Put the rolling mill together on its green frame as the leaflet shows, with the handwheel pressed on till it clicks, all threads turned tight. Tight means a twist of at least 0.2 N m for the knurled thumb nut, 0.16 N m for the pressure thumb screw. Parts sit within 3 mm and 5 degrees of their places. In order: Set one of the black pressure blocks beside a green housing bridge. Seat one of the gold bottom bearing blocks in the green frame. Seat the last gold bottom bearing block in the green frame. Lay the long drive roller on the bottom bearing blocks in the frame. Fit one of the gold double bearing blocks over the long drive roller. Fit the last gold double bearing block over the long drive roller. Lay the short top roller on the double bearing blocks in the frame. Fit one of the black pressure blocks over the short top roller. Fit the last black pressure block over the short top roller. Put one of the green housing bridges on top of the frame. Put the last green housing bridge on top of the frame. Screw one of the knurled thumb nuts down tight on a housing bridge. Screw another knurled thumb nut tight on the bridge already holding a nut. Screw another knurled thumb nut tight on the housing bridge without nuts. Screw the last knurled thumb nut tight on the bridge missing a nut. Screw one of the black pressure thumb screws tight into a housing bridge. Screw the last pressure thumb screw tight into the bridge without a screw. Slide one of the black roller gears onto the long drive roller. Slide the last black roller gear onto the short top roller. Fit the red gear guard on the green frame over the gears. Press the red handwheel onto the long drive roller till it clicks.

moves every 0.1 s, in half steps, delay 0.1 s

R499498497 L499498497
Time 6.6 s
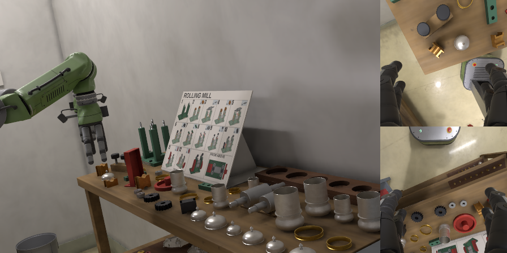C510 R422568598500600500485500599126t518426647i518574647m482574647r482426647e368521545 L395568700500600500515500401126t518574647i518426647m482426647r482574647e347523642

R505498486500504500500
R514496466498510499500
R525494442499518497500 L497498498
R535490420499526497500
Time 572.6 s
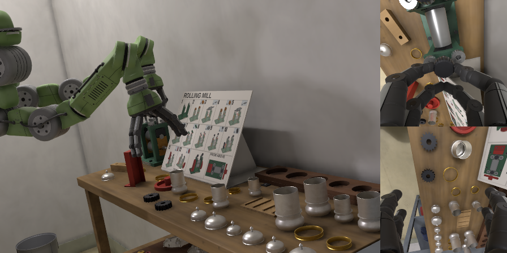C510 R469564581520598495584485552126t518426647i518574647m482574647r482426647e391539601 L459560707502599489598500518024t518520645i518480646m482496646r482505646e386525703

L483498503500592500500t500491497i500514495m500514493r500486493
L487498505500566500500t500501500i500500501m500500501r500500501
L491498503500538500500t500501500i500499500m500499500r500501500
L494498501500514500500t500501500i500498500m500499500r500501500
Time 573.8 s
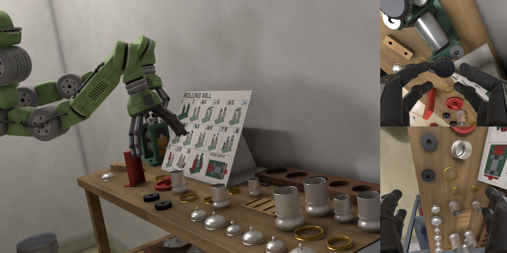C510 R469564581520598495584485552126t518426647i518574647m482574647r482426647e391539601 L458559707499600490600501502045t518532646i518471646m482474646r482526646e385520702

L510498507500386500500
L509498508500384500500
L507498512500384500500
L503498514500384500500
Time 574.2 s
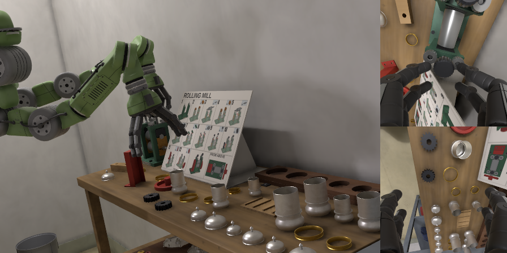C510 R469564581520598495584485552126t518426647i518574647m482574647r482426647e391539601 L462559709508599493564501577039t518528646i518473646m482473646r482528646e383518702

L500498517501386498500
L496500517501386498500
L492498516500386500500e502492497
L490496515500386500500e507498497
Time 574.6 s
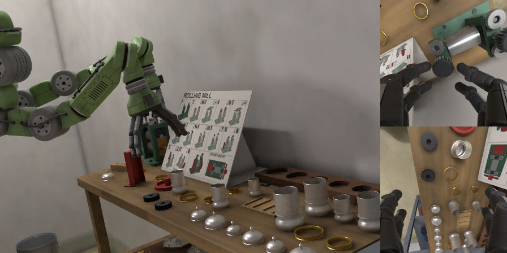C510 R469564581520598495584485552126t518426647i518574647m482574647r482426647e391539601 L462560712510599502483500599039t518528646i518473646m482472646r482528646e381515701

L489498512500384500500e508496498
L486498510500384500500e508494498
L482500509500384500500e508494498
Re502502501 L482498505501384498500e507490500
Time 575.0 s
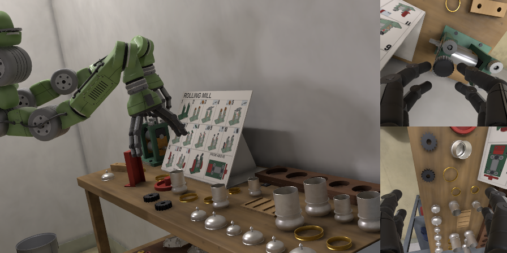C510 R469564581520598495584485552126t518426647i518574647m482574647r482426647e391539601 L460559715505599509414500551039t518528646i518473646m482472646r482528646e382515700

L480496501500384500500e510492500
Re503504499 L479498498500384500500e509490501
L482500495500384500500e509488501
L484498492500384500500e511490502
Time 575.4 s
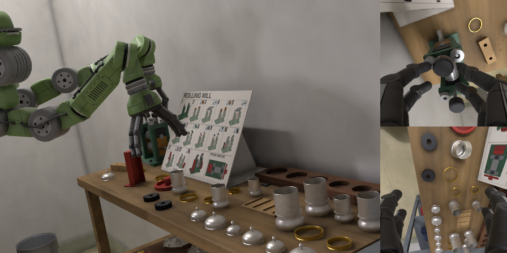C510 R469564581520598495584485552126t518426647i518574647m482574647r482426647e391540601 L457559715497599510405500468039t518528646i518473646m482472646r482528646e383513700

L485500490500384500500e509494504
L489498488500384500500e507494505
Re503502499 L492498487500384500500e507490505
Re503504499 L495498487500388500500e504492505
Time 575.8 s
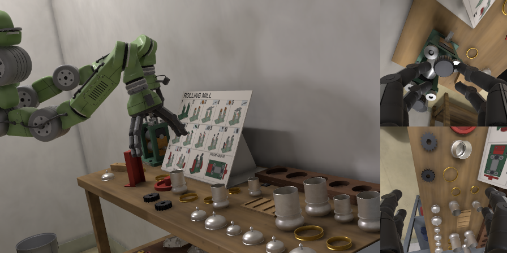C510 R469564581520598495584485552126t518426647i518574647m482574647r482426647e391540601 L454559713490599504462500407039t518528646i518473646m482472646r482528646e385511701

L496498488500408500500
L497498491500432500500t500499500i500502500m500502500r500498500e501492503
L498498496500464500500t500496500i500504500m500505500r500496500
Li500504500
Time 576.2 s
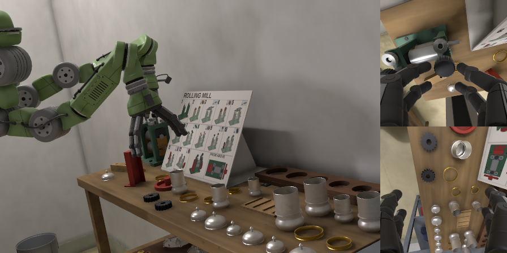C510 R469564581520598495584485552126t518426647i518574647m482574647r482426647e391540601 L454559710490599497530500405039t518528646i518473646m482473646r482527646e385509702

L497498501t500497500i500504500m500505500r500496500
Lt500497500i500504500m500505500r500496500
Lt500497500i500504500m500505500r500496500
Lt500501500i500504500m500505500r500496500
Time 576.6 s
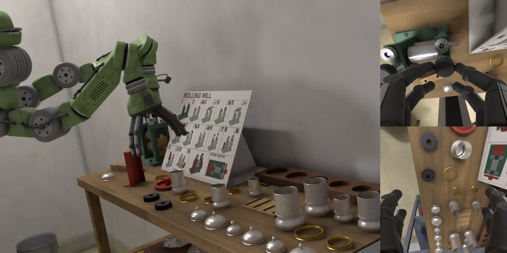C510 R469564581520598495584485552126t518426647i518574647m482574647r482426647e391540601 L454559710490599497534500406030t518524646i518478646m482479646r482523646e385509702

L494500501501502498500i500499500m500505500r500496500
Lm500505500r500496500
Lm500505500r500496500
Lt500501500m500505500r500496500
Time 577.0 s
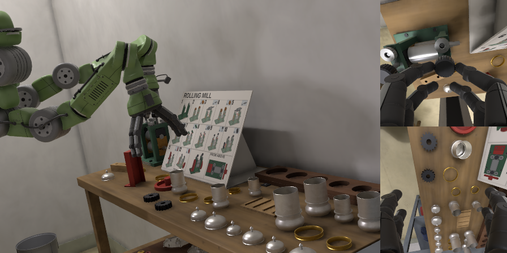C510 R469564581520598495584485552126t518426647i518574647m482574647r482426647e391540601 L454560710490599497533501406031t518525646i518478647m482485647r482518646e384510701

L497498501500502500500m500505500r500496500
Lm500505500r500496500
Lm500505500r500496500
L497498501m500505500r500496500
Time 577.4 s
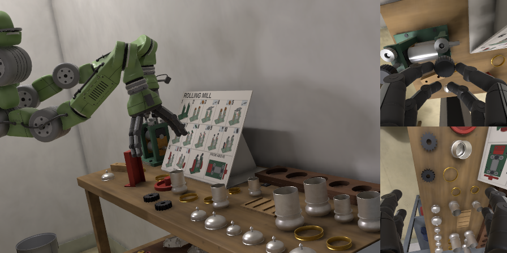C510 R469564581520598495584485552126t518426647i518574647m482574647r482426647e391540601 L454560710490599497533501405033t518526646i518477647m482490647r482513646e384510701

Lt500501500m500504500r500496500
Lr500496500
Lr500496500
Lr500495500
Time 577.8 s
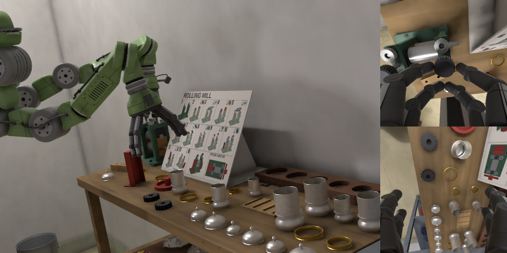C510 R469564581520598495584485552126t518426647i518574647m482574647r482426647e391540601 L454560710490599497533501405034t518527646i518477647m482495647r482509647e385510701

Lt500493499i500511497m500511495r500490496
Lt500479493i500530487m500530481r500472483
Lt500497501i500499501m500501500r500497500
L497498501498504499500t500491497i500514495m500516492r500484492
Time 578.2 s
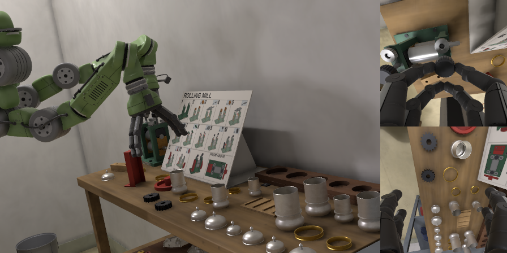C510 R469564581520598495584485552126t518426647i518574647m482574647r482426647e391540601 L454560710490599497533501405026t518523646i518481646m482496646r482506646e384510701

L496498502500522500500t500478490i500533483m500533477r500467478
L495500507500546500500t500466481i500548467m500546459r500454460
L496498509500574500500t500467482i500547468m500545460r500455461
Re496490502 L498498513500596500500r500455462
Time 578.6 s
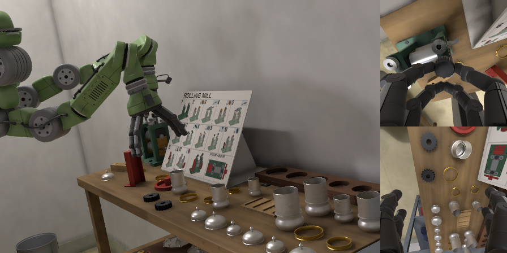C510 R469564581520598495584485552126t518426647i518574647m482574647r482426647e391540601 L454560711490599499509500400024t518521645i518481645m482496646r482505646e385511701

L500498514500606500500i500547469e506522499
L501498513500608500500t501468483e503516499
L504498512500610500500e499510497
L508498510500610500500e497506498
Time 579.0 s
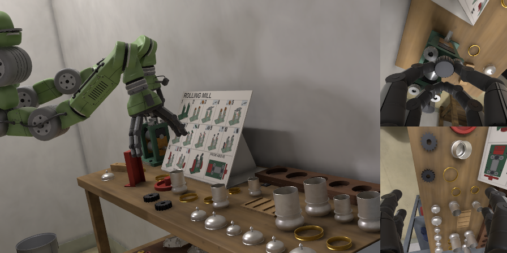C510 R469564581520598495584486552126t518426647i518574647m482574647r482426647e391539601 L455560714492599507436500423024t518521645i518480646m482496646r482505646e385515701

L510498507500610500500e498508499
L509498504500610500500
L511498502500610500500
L510498500499610502500
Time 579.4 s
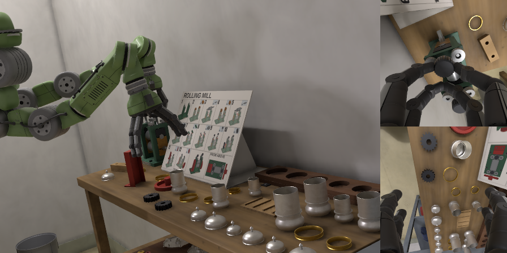C510 R469564581520598495584485552126t518426647i518574647m482574647r482426647e391539601 L458560716500599511400500494024t519521645i518480646m482496646r482505646e384518700

L509498497499610502500
L507498493500610500500
L506498492498610499500
L504498491500608500500
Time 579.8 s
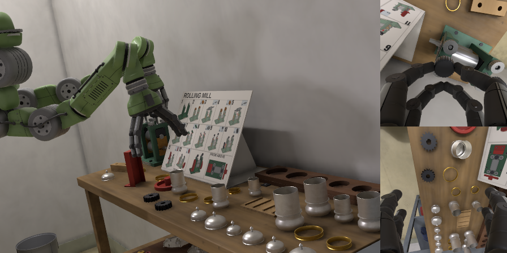C510 R469564581520598495584486552126t518426647i518574647m482574647r482426647e391539601 L462560714507599508427500569024t519521645i518480646m482496646r482505646e385524700

L501498491500590500500
L497498493500568500500
L497498498500540500500
L496498499
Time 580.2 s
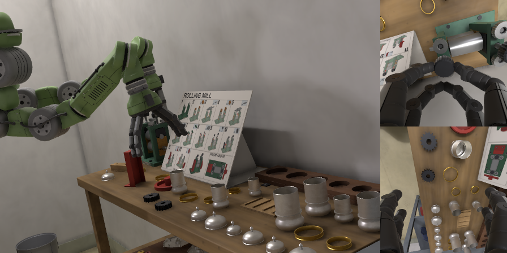C510 R469564581520598495584485552126t518426647i518574647m482574647r482426647e391539601 L463560712511599502478500598024t519521645i518480646m482496646r482505646e385527701

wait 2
Lt499481493i501530487m500529482r500471483
L494498501500502500500t500498500i500503500m500503499r500497499
Lt500501500i500499500m500499500r500501500
Lt500501500
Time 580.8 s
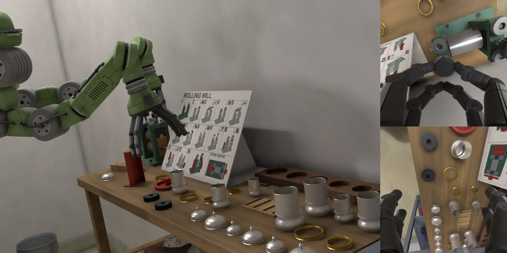C510 R469564581520598495584485552126t518426647i518574647m482574647r482426647e391539601 L463560712511599502481500598026t520522646i518480646m482496647r482506647e385527701

L496500502t500502499i500499499m500499499r500501499
Lt500502499i500499499m500498499r500501499
Lt500508501i500493500m500489500r500511500
L496494499t499510501i500490500m500482500r500519500
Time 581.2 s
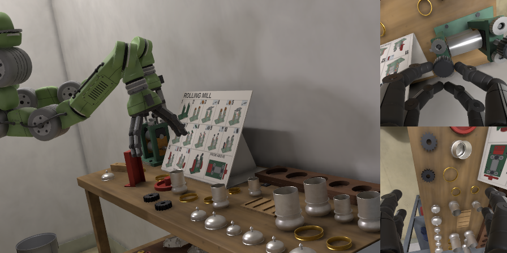C510 R469564581520598495584485552126t518426647i518574647m482574647r482426647e391539601 L463560712511599502482500598032t520524645i518476646m482493646r482508646e385527701

L494480498t499507501m500480500r500518500
L488466497t499497500i500503500m500497500r500501500
L475466488t500489500i500511500r500496500
L461476479t500489500m500505500r500496500
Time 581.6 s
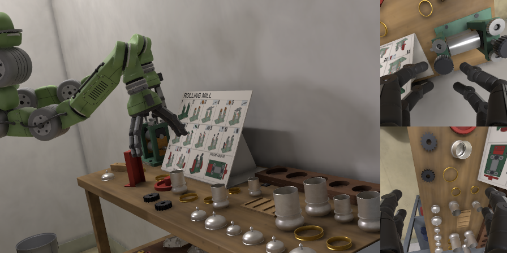C510 R469564581520598495584485552126t518426647i518574647m482574647r482426647e391539601 L462556712511599502482500598047t519532646i518468646m482476646r482525646e385525701

L448488470500496500500t500498500i500501500r500499500
L442496465501490498500t500492498i500512496m500516495r500484495
L450500466500472493500t500499500i500501500m500501500r500499500
L466500472501450484500t500497501i500503501r500501501
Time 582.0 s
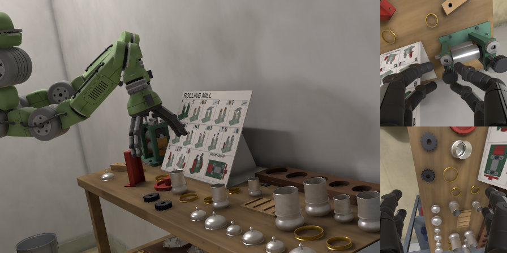C510 R469564581520598495584486552126t518426647i518574647m482574647r482426647e391539601 L452553706512599503479500598028t519522646i518478645m482484646r482517646e376526698

L485500475500430476500t500498500i500502500m500501500r500499500
L501500481497418469500t500487495i500519493m500519492r500481492
L506500485493414464500t500499500i500501500m500501500r500499500
L506502485491414460500i500495503m500492503r500508503
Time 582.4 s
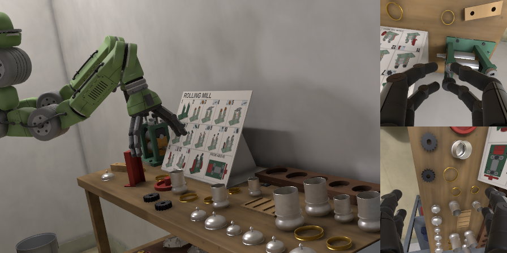C510 R469564581520598495584485552126t518426647i518574647m482574647r482426647e391539601 L449553701526596512437508577013t519515645i518486644m482490644r482510644e367534693

L504500483486418457500t500506503i500491504
L504500483481420453500
L503500485478422451500
L506502485474426449500
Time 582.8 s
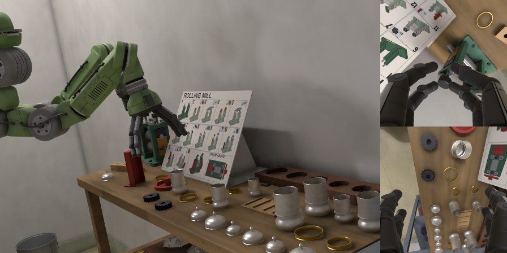C510 R469564581520598495584486552126t518426647i518574647m482574647r482426647e391539601 L452553697544587524411538524019t519518646i518483646m482483647r482517646e360542688

L512506489474436449500m500499500
L519510496477446455500
L531518511483464469500
L545524523491482482500
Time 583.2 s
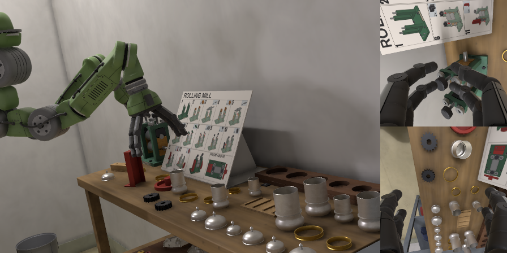C510 R469564581520598495584485552126t518426647i518574647m482574647r482426647e391539601 L455554695558574534431567473020t519518647i518482646m482482647r482518647e354549685

L555530533496492492500
L557534537
L547534530
L534530521
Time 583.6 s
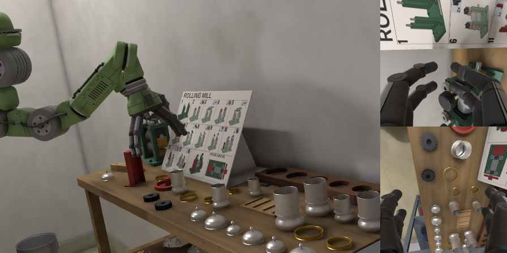C510 R469564581520598495584485552126t518426647i518574647m482574647r482426647e391539601 L467561701560571537439571463020t519518647i518482646m482482647r482518647e360549687

L527526514
L522524510
L513516506
hold
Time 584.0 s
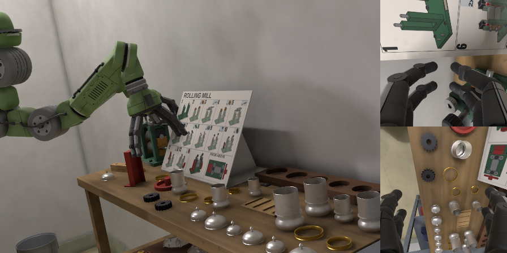C510 R469564581520598495584485552126t518426647i518574647m482574647r482426647e391539601 L474567705561571537439571464020t519518647i518482646m482482647r482518647e364549688

hold
hold
L500498493e501486496
L506498485e505482493
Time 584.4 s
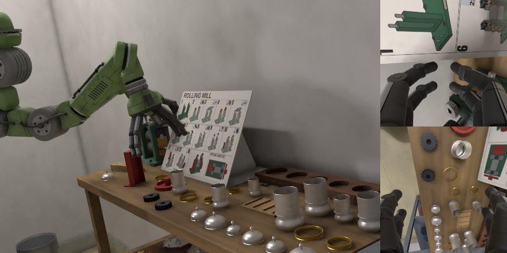C510 R469564581520598495584485552126t518426647i518574647m482574647r482426647e391539601 L475568705561571536439571464020t519518647i518482646m482482647r482518647e364549688

L509498480e508488491
L511500481e511494491
L511498481e511492491
L507498483e508494491
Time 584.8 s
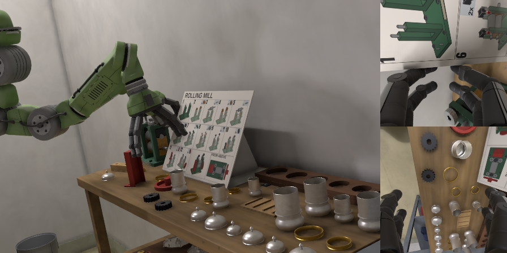C510 R469564581520598495584486552126t518426647i518574647m482574647r482426647e391539601 L477568701561571536439571464020t519518647i518482646m482482647r482518647e365546686

L502498489e506496495
L499498497e502498497
Le501500498
L497498501i500499501
Le496488499
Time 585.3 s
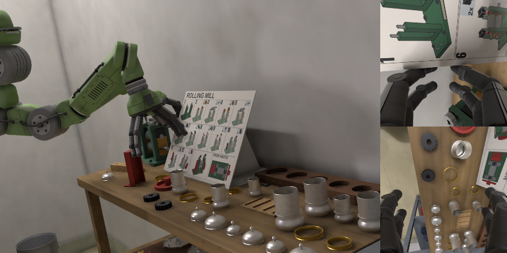C510 R469564581520598495584485552126t518426647i518574647m482574647r482426647e391539601 L478568699561571536439571464020t519518647i518482646m482482647r482518647e367545685

L492496504
L484492509
L473482504
L469468496t500503500i500498499m500497500r500503500
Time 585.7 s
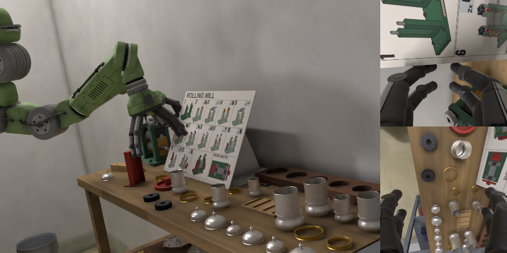C510 R469564581520598495584485552126t518426647i518574647m482574647r482426647e390539601 L477567699561571536439571464021t519518647i518481647m482482647r482518647e365544686

L471456490t500508500i500493499m500492500r500508500
L475448490t500513500i500487500m500487500r500513500
L483450496t500514500i500486500m500486500r500514500
L491458499
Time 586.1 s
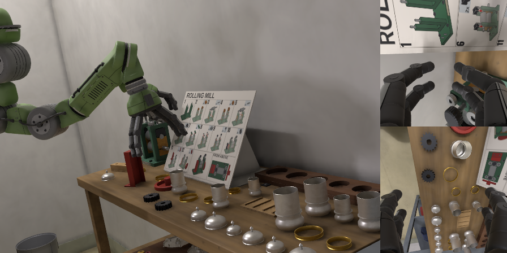C510 R469564581520598495584485552126t518426647i518574647m482574647r482426647e390538601 L472559698561570536439571464035t519526647i518475647m482475647r482525647e362544685

L497474501
hold
hold
hold
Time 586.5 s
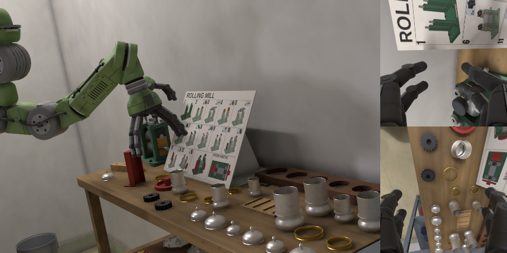C510 R469564581520598495584485552126t518426647i518574647m482574647r482426647e390538601 L471553698561571536439571464054t519535647i518466647m482466647r482534647e363541685

hold
B500493500
B500480500
B500467499
B500458499
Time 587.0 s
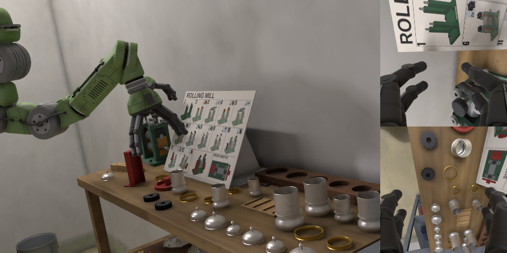C510 R470563580521598494584485552126t518426647i518574647m482574647r482426647e392538598 L472553696561571536439571464054t519535647i518465647m482465647r482534647e365541682

B500453499
B500454499
B500460499
B500470499
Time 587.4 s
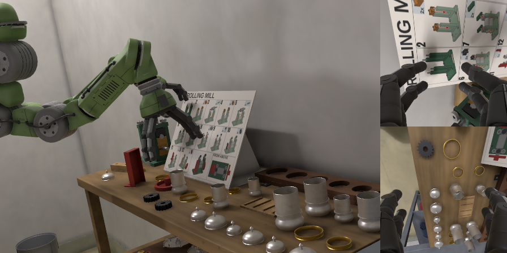C510 R481564560520598495584485552126t518426647i518574647m482574647r482426647e402538581 L483553677561571536439571465054t519535647i518465647m482465647r482534647e375541665

B500483500
hold
hold
hold
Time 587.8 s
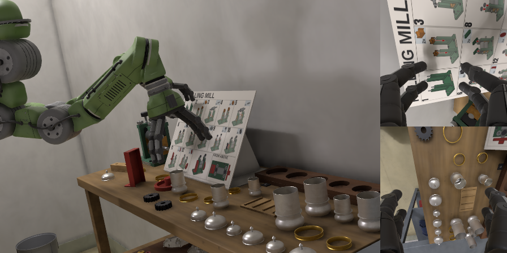C510 R485564553520598495584485552126t518426647i518574647m482574647r482426647e406538574 L487553670561571536439571464054t519535647i518465647m482465647r482534647e379542658

hold
hold
hold
hold
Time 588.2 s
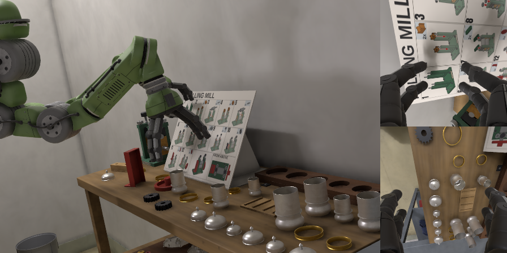C510 R485564554520598495584485552126t518426647i518574647m482574647r482426647e406538574 L487553671561571536439571464054t519535647i518465647m482465647r482534647e379541658

hold
hold
L488508485507514505500
L481520460513532509500
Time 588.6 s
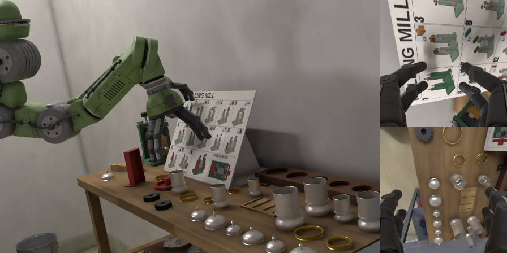C510 R485564554520598495584485552126t518426647i518574647m482574647r482426647e406538574 L487553671561571536439571464054t519535647i518465647m482465647r482534647e379542658

L473530440520548514500
L465538430524560514500
L461542423528566512500
L459546421532568510500
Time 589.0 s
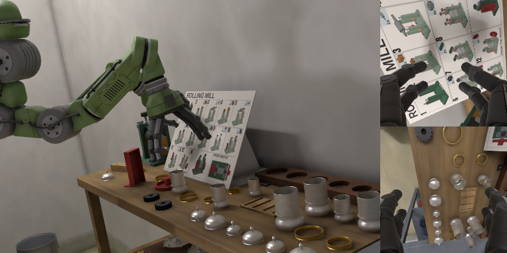C510 R485564554520598495584485552126t518426647i518574647m482574647r482426647e406538574 L482560659565572525426568497054t519535647i518465647m482465647r482535647e372546657

L460546420534570506500
L460546420534570504500
L460546420534568499500
L461546418535568495500
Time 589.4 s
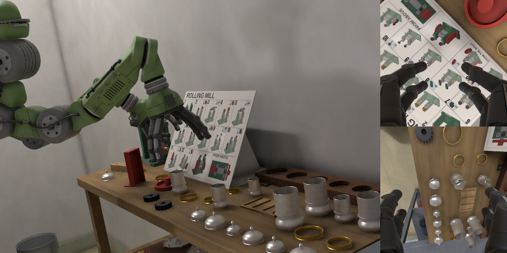C510 R485564554520598495584485552126t518426647i518574647m482574647r482426647e406538574 L474570641570571508435558550054t519535647i518465647m482465647r482535647e361554656

L461546418537568491500
R497498501 L460544420538568487500
L460546420537566484500
L460548420537564481500
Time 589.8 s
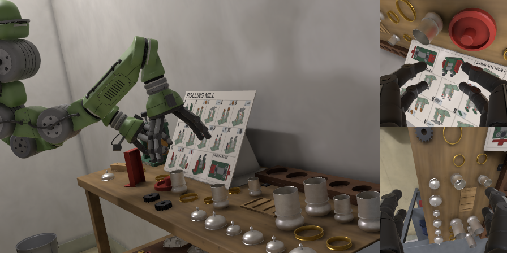C510 R485564554520598495584485552126t518426647i518574647m482574647r482426647e406538574 L466580622574567491474540588054t519535647i518465647m482465647r482535647e351560657

L461546423539560478500
L463542426539556475500
L470536438530548477500
L477526455522534481500
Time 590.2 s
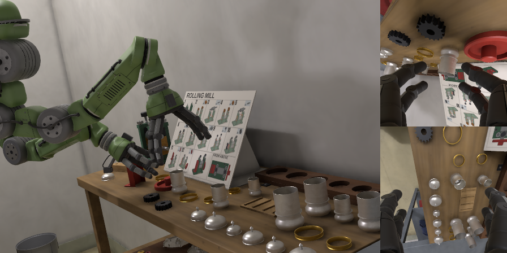C510 R485564554520598495584485552126t518426647i518574647m482574647r482426647e406538574 L458589605576560476520513597054t519535647i518465647m482465647r482535647e344564658

L487514477512518489500
hold
hold
L497498501
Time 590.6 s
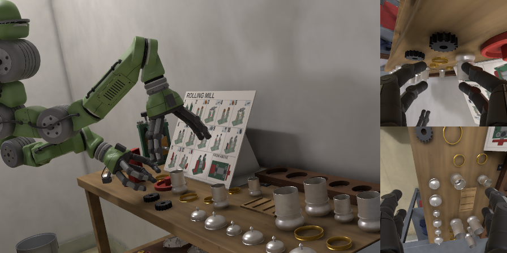C510 R485564554520598495584485552126t518426647i518574647m482574647r482426647e406538574 L455593598577556470536500593054t519535647i518465647m482465647r482535647e342566659

L497500501
L498512499
L501526498
L499534497
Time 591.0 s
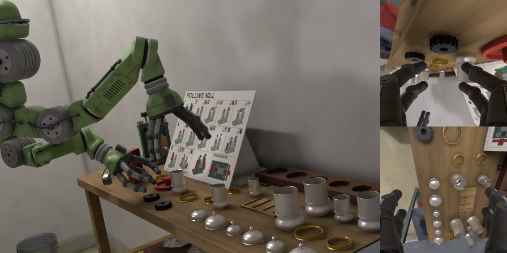C510 R485564554520598495584485552126t518426647i518574647m482574647r482426647e406538574 L455595598577556470536500593054t519535647i518465647m482465647r482535647e342566659

L498534499
L497528501
L497518501t500497500i500503500m500503500r500497500
L497508501t500495500i500505500m500505500r500495500
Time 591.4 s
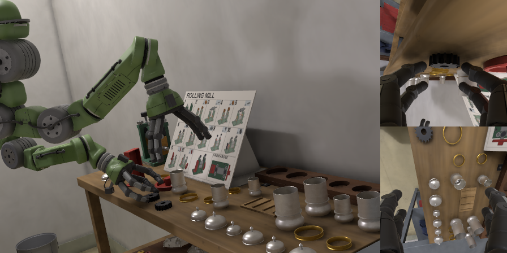C510 R485564554520598495584485552126t518426647i518574647m482574647r482426647e406539574 L456602598577556470536500593054t519535647i518465647m482465647r482535647e342567658

L497502501500502500500t500495500i500505500m500505500r500495500
Lt500495500i500505500m500505500r500495500
Lt500495500i500505500m500506500r500495500
Lt500495500i500505500m500506500r500495500
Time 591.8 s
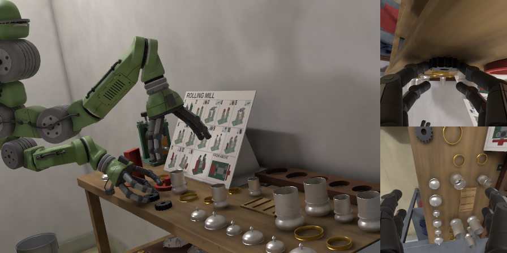C510 R485564554520598495584485552126t518426647i518574647m482574647r482426647e406538574 L456603598577556469537500593042t519529647i518471647m482471647r482529647e342567658

Lt500501500i500501500m500506500r500495500
Lt500501500m500506500r500495500
Lm500506500r500495500
Lm500506500r500495500
